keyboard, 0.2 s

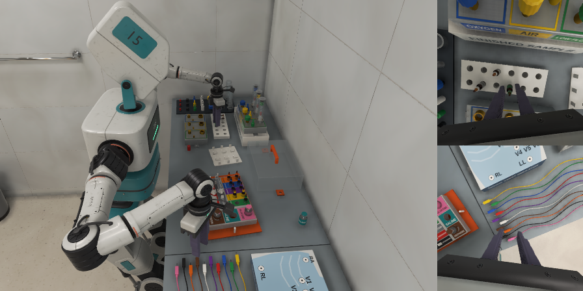R -40 826 632, 0 100 0, -45 0 -89, 39. L 8 950 1569, 1 100 0, 35 0 -94, 29. Base. Camera 994, 1 58 82, 100 -2 0

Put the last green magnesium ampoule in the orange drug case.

L> x17
